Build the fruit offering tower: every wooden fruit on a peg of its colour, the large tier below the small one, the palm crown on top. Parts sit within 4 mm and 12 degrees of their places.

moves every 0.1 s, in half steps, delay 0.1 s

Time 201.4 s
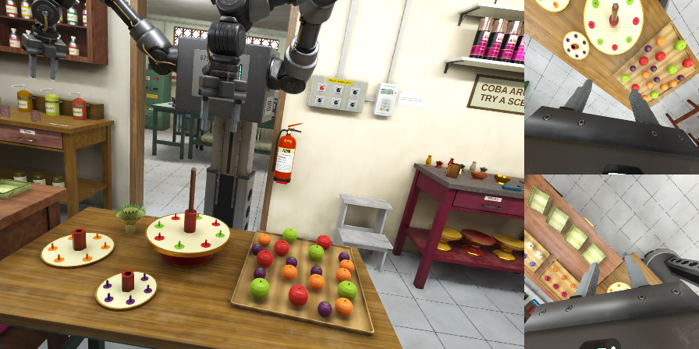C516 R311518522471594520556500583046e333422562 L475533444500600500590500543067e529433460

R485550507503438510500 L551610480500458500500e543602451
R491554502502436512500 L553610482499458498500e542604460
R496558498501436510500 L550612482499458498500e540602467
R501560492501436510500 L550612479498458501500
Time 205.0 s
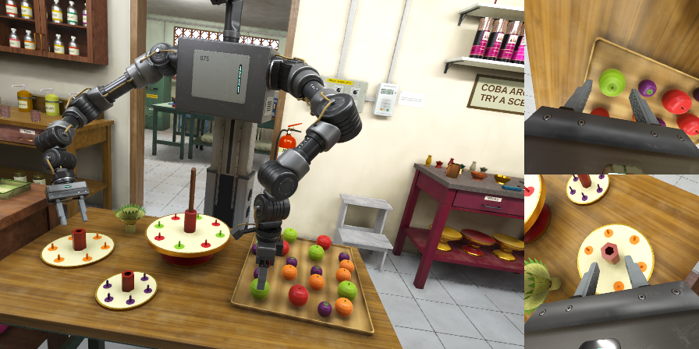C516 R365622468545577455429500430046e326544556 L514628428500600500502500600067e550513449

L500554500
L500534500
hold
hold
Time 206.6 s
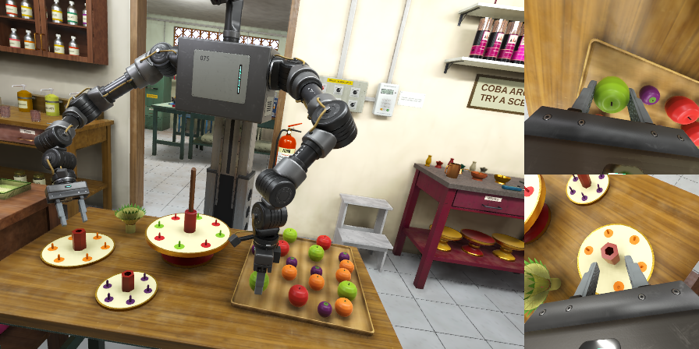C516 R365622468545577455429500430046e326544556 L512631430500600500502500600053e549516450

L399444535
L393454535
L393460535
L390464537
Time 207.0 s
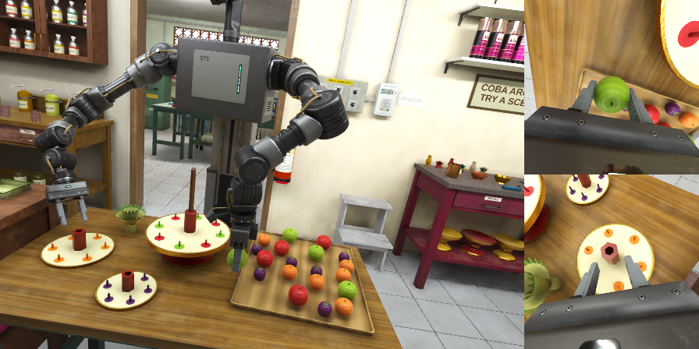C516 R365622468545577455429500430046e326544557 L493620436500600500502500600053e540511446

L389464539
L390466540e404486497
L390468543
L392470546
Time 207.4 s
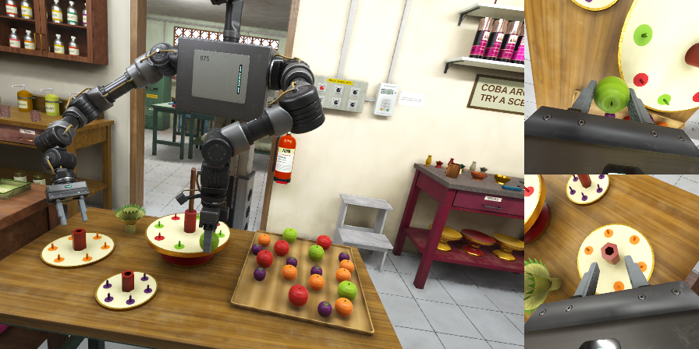C516 R365622468545577455429500430046e326544556 L472613443500600500502500600053e523509445

L395472549
L397474558
L401476565
L410482576
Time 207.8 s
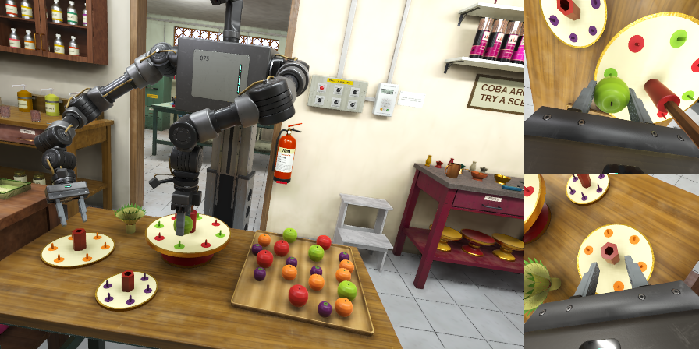C516 R365622468545577455429500430046e326544556 L451607453500600500502500600053e504508448

L417488585
L430502590
L439512586
L457528564
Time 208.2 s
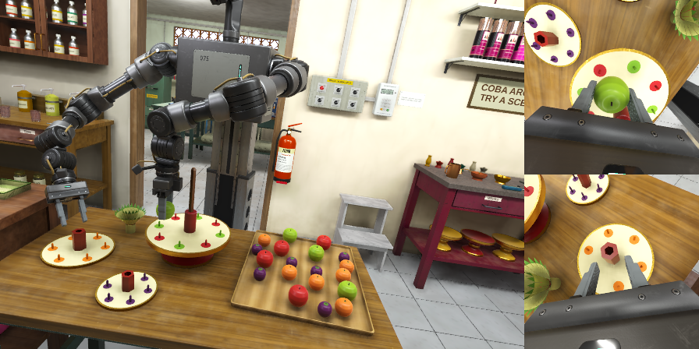C516 R365622468545577455429500430046e326544556 L434605469500600500502500600053e487509454

L474536540
L490528516
hold
L503502500
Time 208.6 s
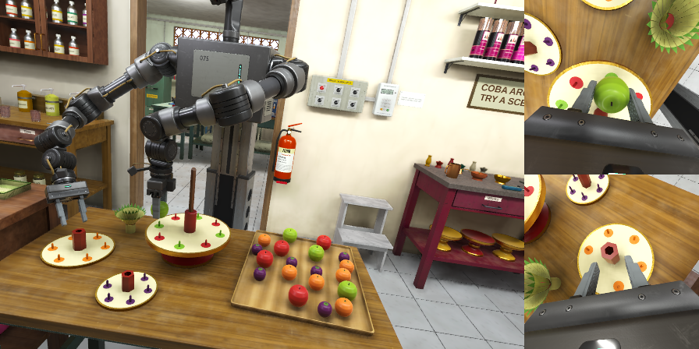C516 R365622468545577455429500430046e326544556 L428611478500600500502500600053e479515460

hold
hold
hold
L500518500
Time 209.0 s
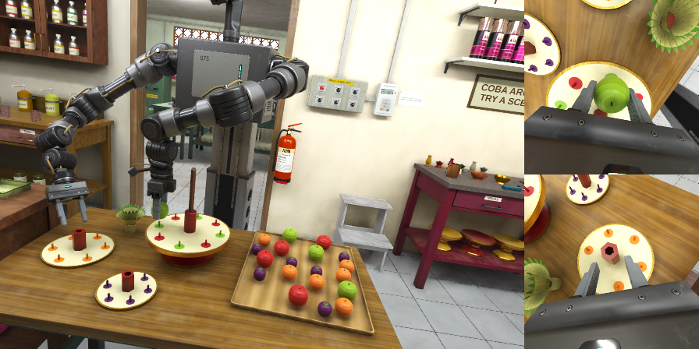C516 R365622468545577455429500430046e326544556 L428611478500600500502500600053e479515460

L500534500
L500542500
L500532500
L501520502
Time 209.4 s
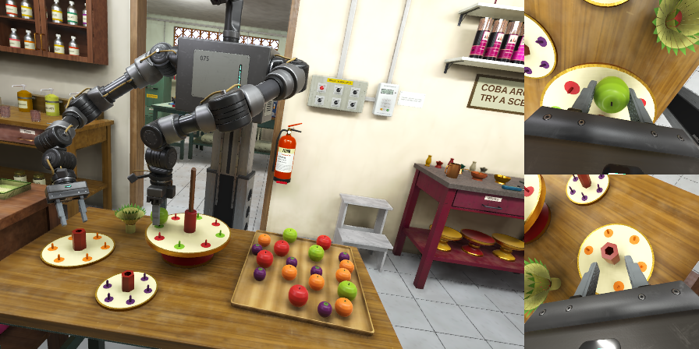C516 R365622468545577455429500430046e326544557 L428617478500600500502500600053e479518461

L500506500
hold
hold
L500502500500500500514
hold
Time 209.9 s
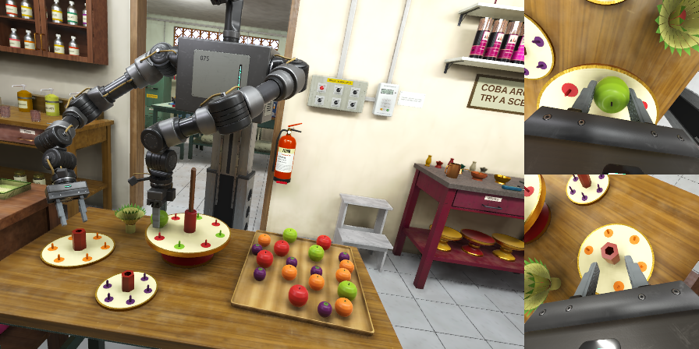C516 R365622468545577455429500430046e326544556 L428619478500600500502500600053e479520462

hold
hold
L500484500
L500460500
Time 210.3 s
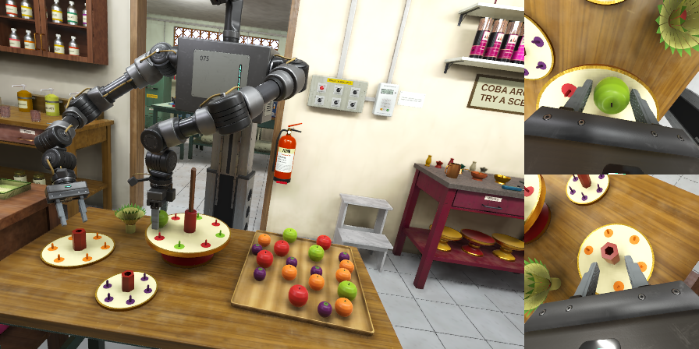C516 R365622468545577455429500430046e326544557 L428619478500600500502500600067e479520462

L507434489
L519418473
L537424448
L558450423
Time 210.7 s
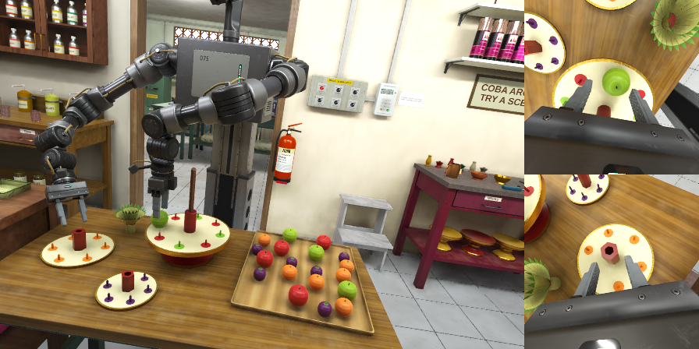C516 R365622468545577455429500430046e326544557 L429608476500600500502500600067e481513458

L573478410
L583494406
L593504422
L604512444
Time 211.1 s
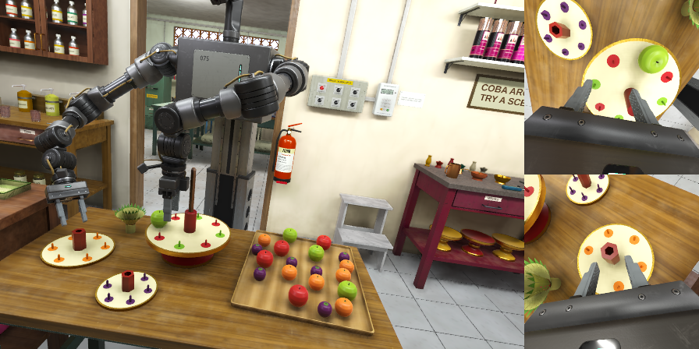C516 R365622468545577455429500430046e326544557 L444601458500600500502500600067e496506450

L616518470
L623522491
L624524508e610504491
L623526519
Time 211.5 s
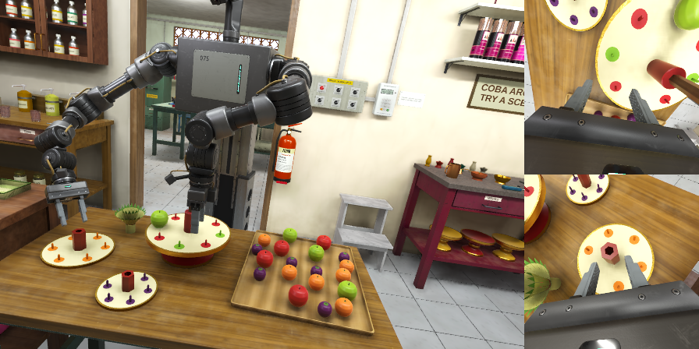C516 R365622468545577455429500430046e326544557 L464604452500600500502500600067e517506445

L618526529
L617528537
L616530538
L616534538
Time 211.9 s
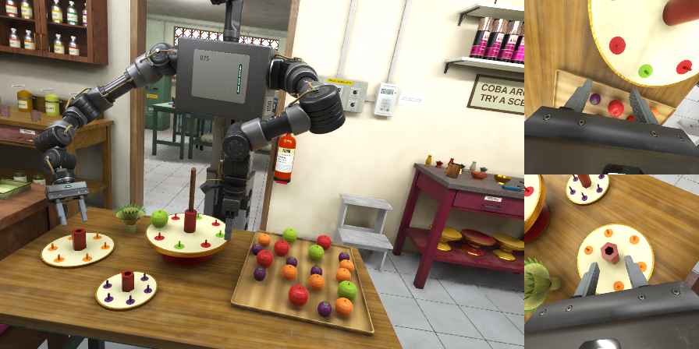C516 R365622468545577455429500430046e326544556 L490610458500600500502500600067e538508446

L615542537
L608550535
L588556530
L562558521
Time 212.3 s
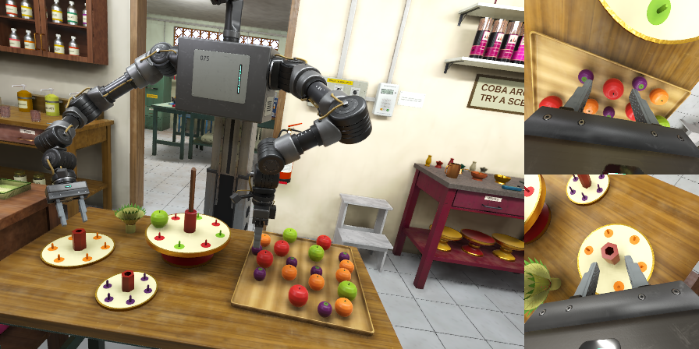C516 R365622468545577455429500430046e326544556 L512619465500600500502500600067e559513452

R500500500 L536548512
L515526506
hold
hold
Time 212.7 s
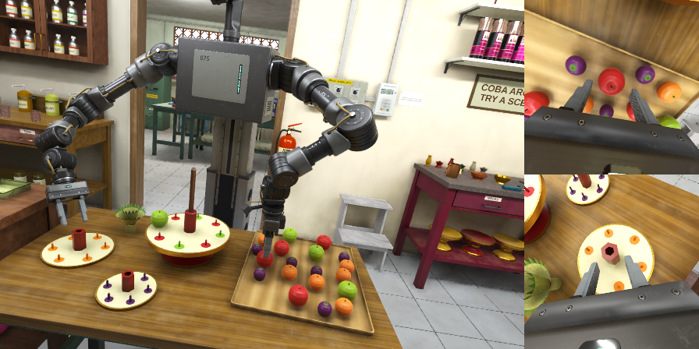C516 R365622468545577455429500430046e326544556 L518627467500600500502500600067e566518457

hold
L499526498e489512499
L499552498
L500566500
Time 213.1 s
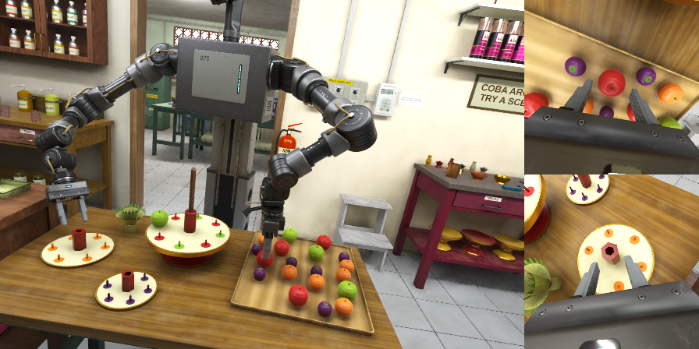C516 R365622468545577455429500430046e326544556 L518628467500600500502500600067e566519457

L500556500
L500534500
hold
hold
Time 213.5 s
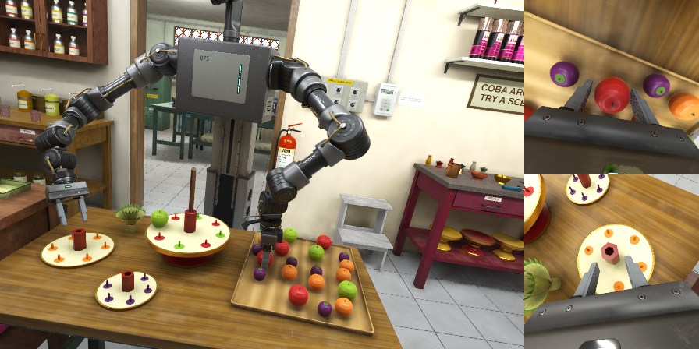C516 R365622468545577455429500430046e326544556 L518639467500600500502500600067e563525459

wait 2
L500500500500500500460
L501500502500500500460
L501500502500500500460
hold
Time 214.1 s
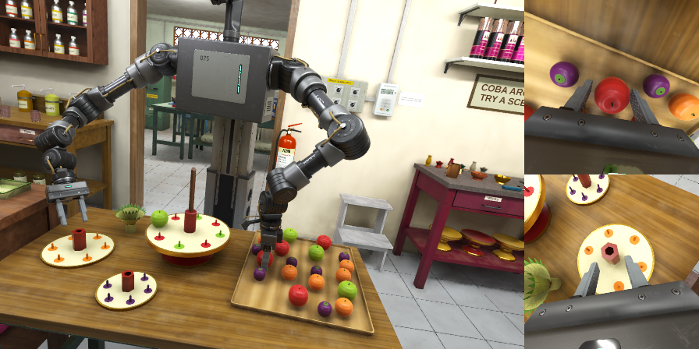C516 R365622468545577455429500430046e326544556 L518639467500600500502500600060e563526459

L500500500500500500460
L500500500500500500490
L500496500500500500490
L498474501500500500490
L494450502
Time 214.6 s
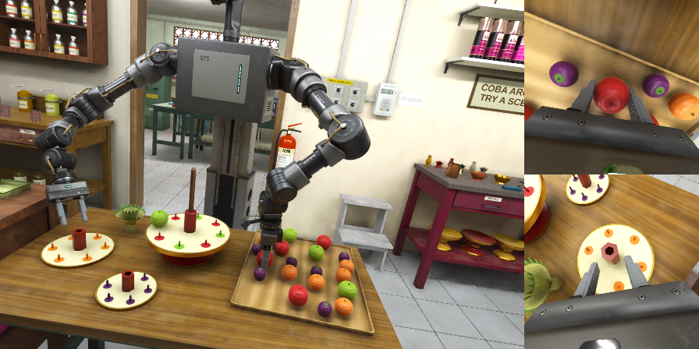C516 R365622468545577455429500430046e326544556 L518638467500600500502500600055e563525459

L476428515
L455420533
L432424549
L417434557e407486461
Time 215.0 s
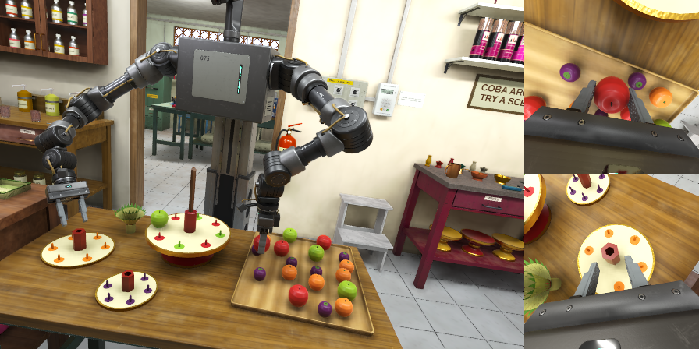C516 R365622468545577455429500430046e326544556 L512624471500600500502500600055e563520456

L409448563e380496463
L406454566e362500470
L403460568e353504480
L402464564e346500491
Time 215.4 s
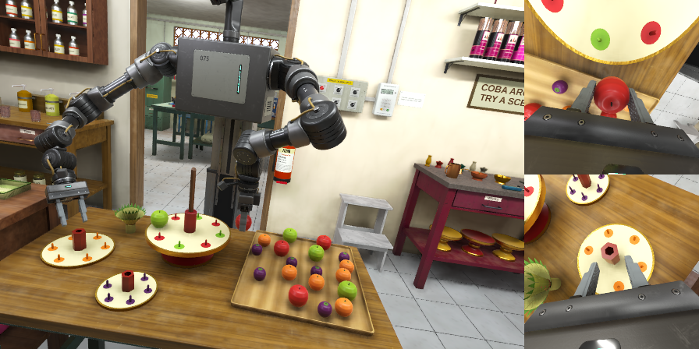C516 R365622468545577455429501430046e326544557 L495614484500600500503500600055e542518449

L398468562500500500500e341494500
L394470555e335470508
L390472546e345464518
L386476536
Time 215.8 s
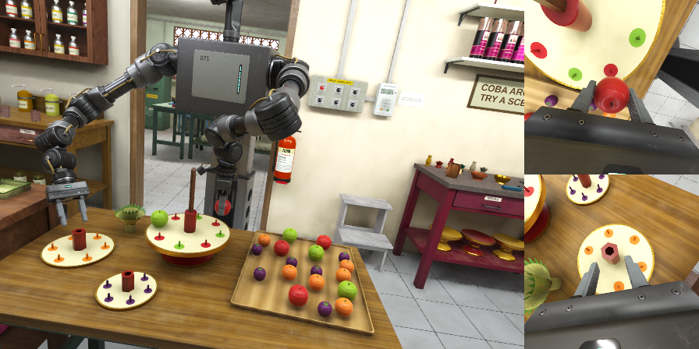C516 R365622468545577455429500430046e326544556 L478609494500600500503500600055e511517449

L382482521
L382490503
L386500489
L395512484
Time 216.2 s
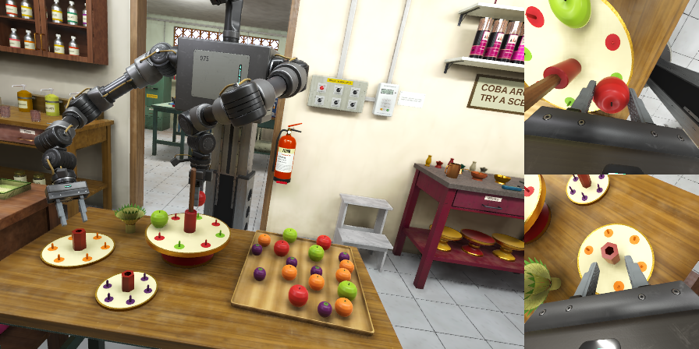C516 R365622468545577455429500430046e326544557 L452605498500600500503500600055e488512454

L419526484
L448536491
L478528495
hold
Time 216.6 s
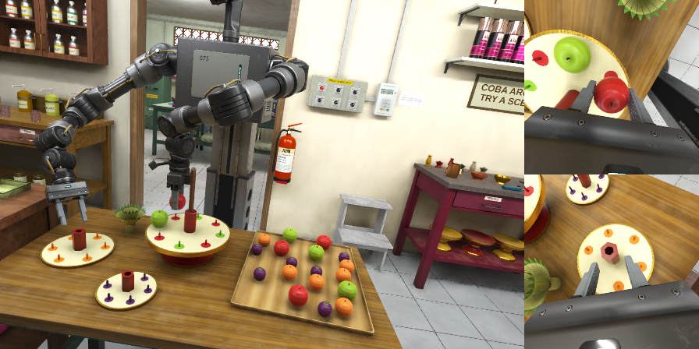C516 R365622468545577455429501430046e326544557 L437610496500600500503500600055e479514460

hold
hold
hold
L501518502
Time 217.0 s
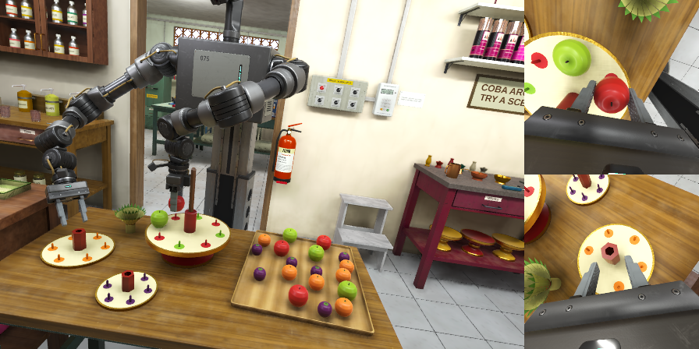C516 R365622468545577455429500430046e326544557 L437611496500600500503500600055e479515460

L501534502
L501542502
L499532498
L500520500
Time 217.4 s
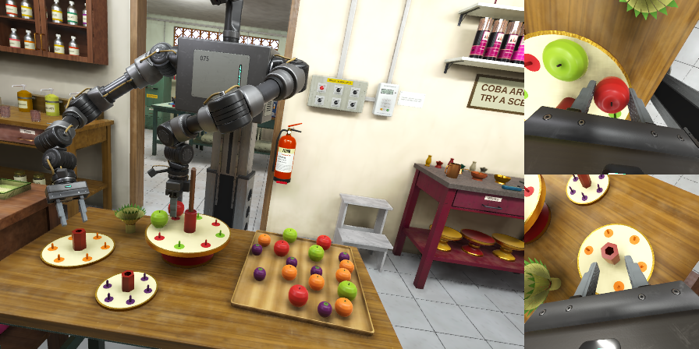C516 R365622468545577455429500430046e326544557 L437616496500600500502500600055e479519462

hold
hold
L501502502500500500512
hold
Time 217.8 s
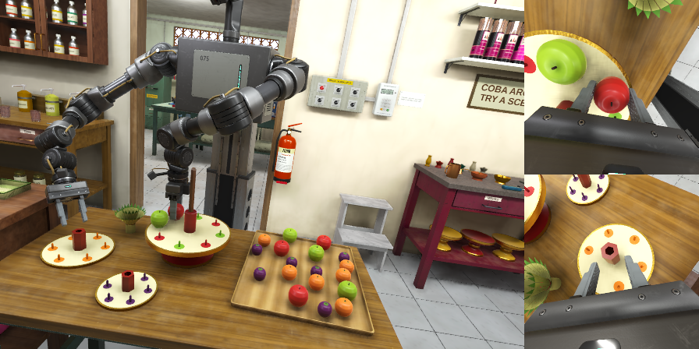C516 R365622468545577455429500430046e326544557 L437618496500600500503500600055e479521462

hold
hold
L500496500
L500474500
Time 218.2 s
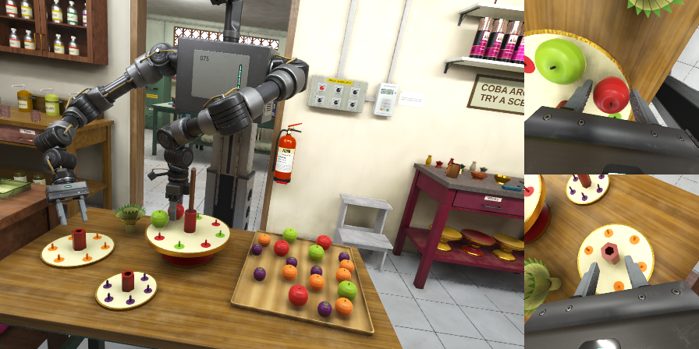C516 R365622468545577455429500430046e326544557 L437619496500600500503500600067e479521462

L503450500
L520430502
L542426506
L574444511e533454467
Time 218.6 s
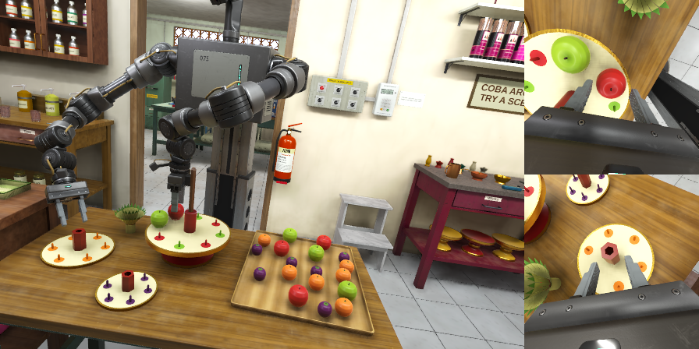C516 R365622468545577455429500430046e326544557 L438611496500600500503500600067e479516460

L601470517e537458469
L618492516e548474470
L620502512e561498473
L619510505e576516473
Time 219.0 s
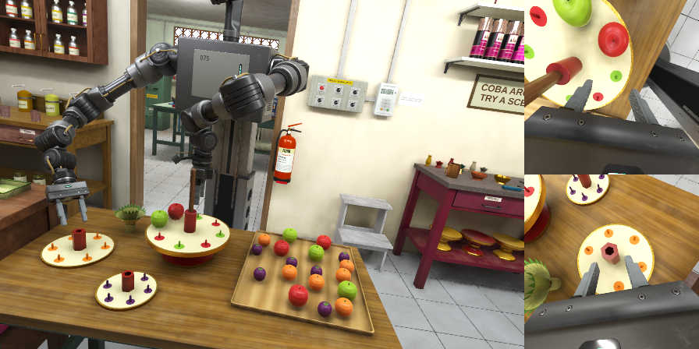C516 R365622468545577455429500430046e327544556 L458603499499600500503500600067e487508454

L618516497e592528475
L617518490e611534477
L618520485e625532481
L616522483e636526488
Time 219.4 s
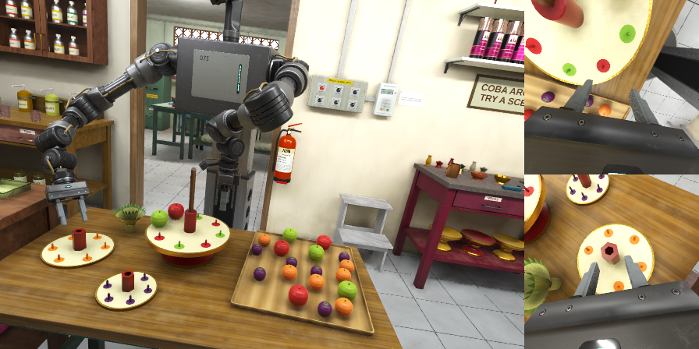C516 R365622468545577455429501430046e326544556 L481606498500600500502500600067e504512449

L615524479e650516495
L614526477e672522512
L612528474e696528534
L612530474e704526559
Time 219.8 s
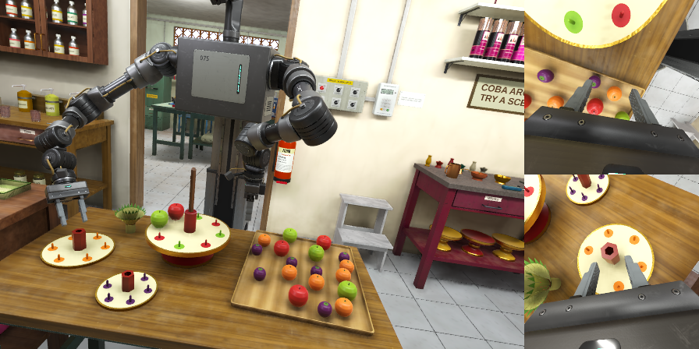C516 R365622468545577455429501430046e326544556 L504611494500600500503500600067e534517447

L613534476
L608542477
L597548479
L574552482
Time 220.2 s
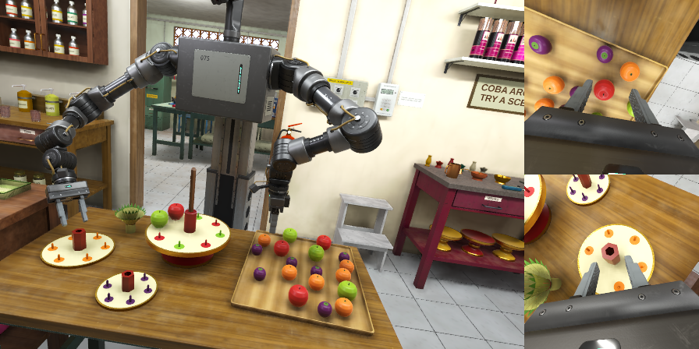C516 R365622468545577455429500430046e327544556 L525618489500600500502500600067e571520460

L547550487
L520532493
L507514499
hold
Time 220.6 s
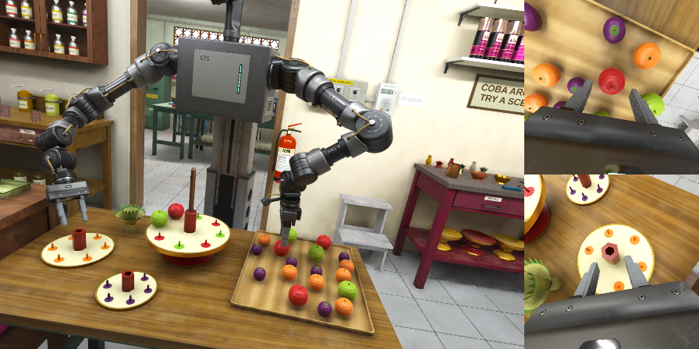C516 R365622468545577455429500430046e327544556 L534626487500600500503500600067e584521470

hold
hold
hold
L499526498
L499552498
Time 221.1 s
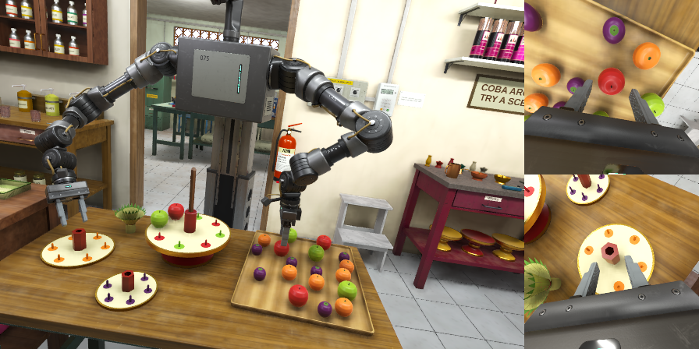C516 R365622468545577455429500430046e327544556 L534626487500600500503500600067e584521470

L500564500e478536502
L500556500
L500534500
hold
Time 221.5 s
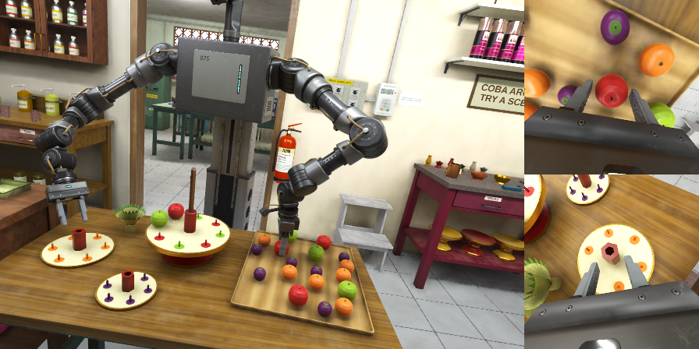C516 R365622468545577455429500430046e326544556 L534637487500600500503500600067e581527470

hold
hold
hold
L500500500500500500460
L500500500500500500460
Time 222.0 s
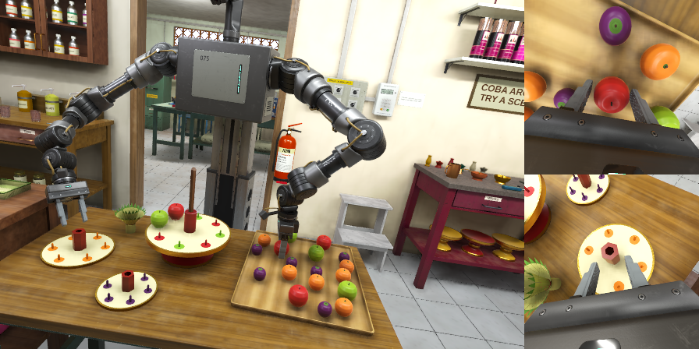C516 R365622468545577455429500430046e326544556 L534639487500600500503500600067e581528471

L500500500500500500460
L500500500500500500490
L500496500500500500490
L500476500500500500490
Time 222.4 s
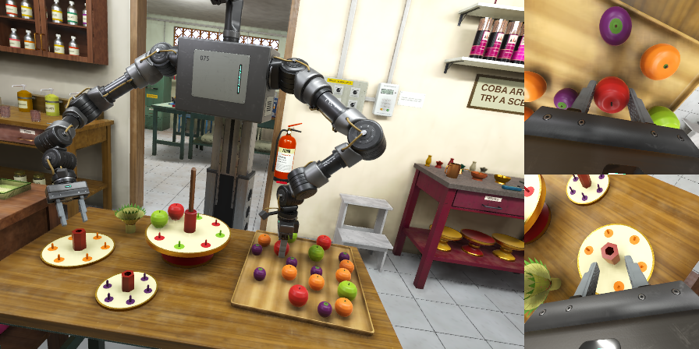C516 R365622468545577455429500430046e326544556 L534639487500600500503500600054e581528471

L493454498
L472438485
L444434471
L421438456
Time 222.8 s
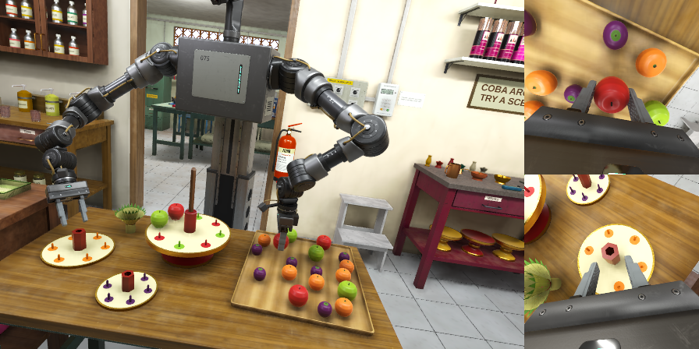C516 R365622468545577455429500430046e326544556 L530630485499600500502500600054e581524469

L411446450
L407456448
L404460448
L402464449e398476450
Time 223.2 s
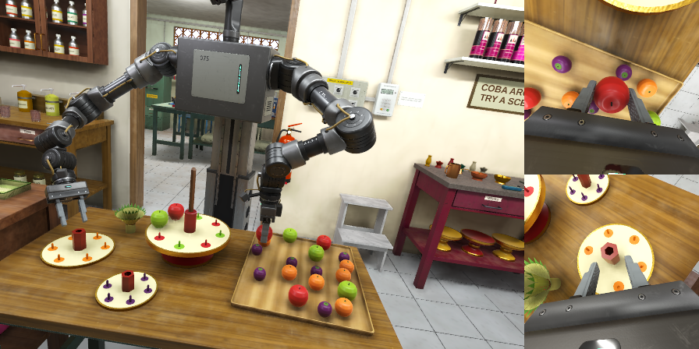C516 R365622468545577455429501430046e326544556 L513620476500600500503500600054e566520458

L401466447e399474457
L400470446e402476465
L398470447
L399470451
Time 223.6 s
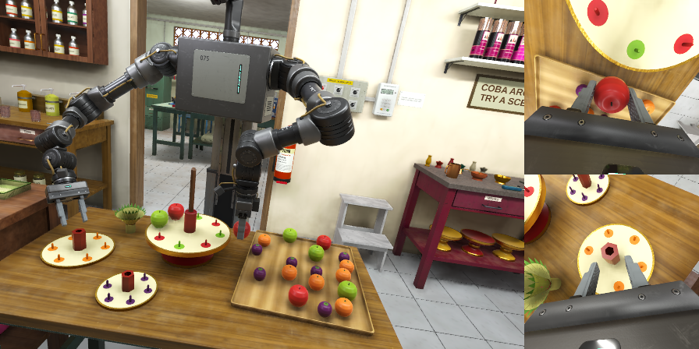C516 R365622468545577455429500430046e327544556 L496614467500600500503500600054e547515449

L397470456
L398474460
L394474464
L392476471
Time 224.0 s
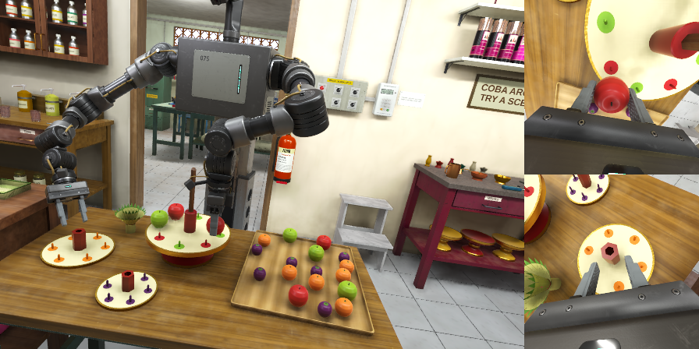C516 R365622468545577455429500430046e326544557 L474608457500600500503500600054e529512446

L388478482
L387484499
L389492515
L396504525
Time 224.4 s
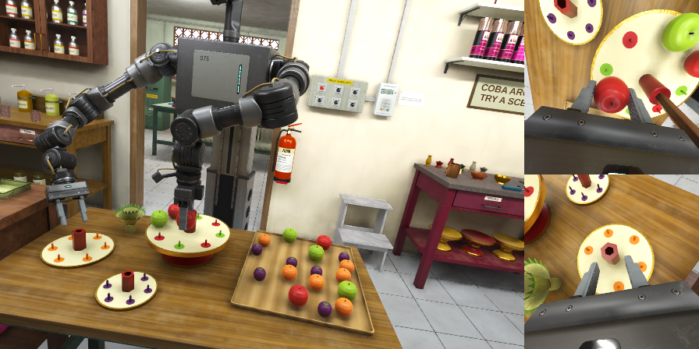C516 R365622468545577455429500430046e326544557 L452604454500600500503500600054e509510447

L407516529
L433530523
L459538513
L485528504
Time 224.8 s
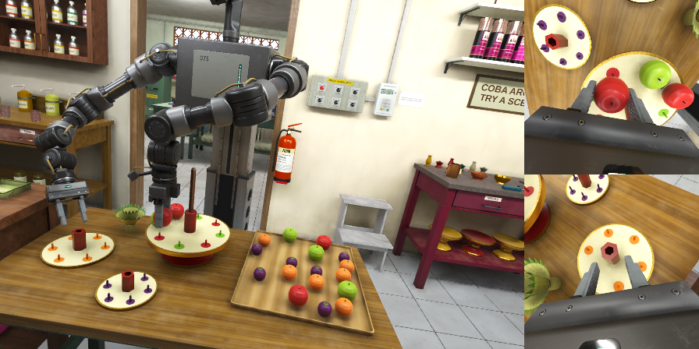C516 R365622468545577455429500430046e326544557 L435608459501600500503500600054e490512453

L497512500
L500500500
hold
hold
